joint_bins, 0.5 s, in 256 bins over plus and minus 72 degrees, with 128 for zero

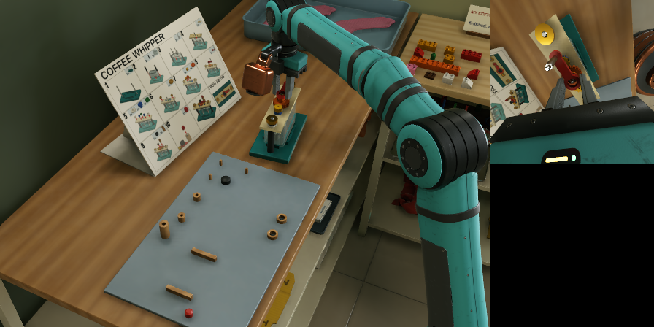R joints 59 21 74 0 85 -119, 476 -689 154, 0 0 -100, -87 49 0, 28. Camera 458 527 980, 7 -74 -67, -100 -10 1

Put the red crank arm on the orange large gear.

128 128 129 128 127 128 0
